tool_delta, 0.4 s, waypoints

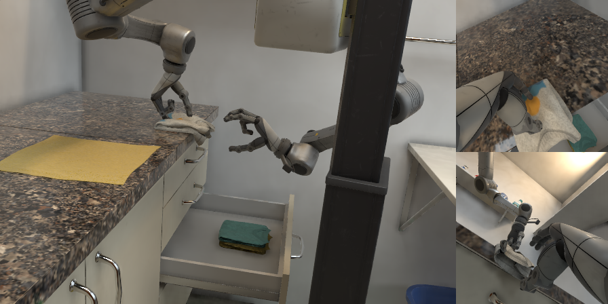R 36 337 1332, -96 22 15, -22 -97 3, 77, tips 11 4 134, 25 97 135, 6 97 135, -11 43 72. L -125 294 1336, 47 87 16, 88 -43 -21, 33, tips 13 -17 134, 16 -85 135, 7 -47 80, -11 -44 71. Base. Camera 742, 2 28 96, 100 -8 0

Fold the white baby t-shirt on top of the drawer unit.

R508500512495500500501t500500500i500501500m500501500r500500500 L499499496486505501500t500500500i500500500m500500499r500500500 B500500500
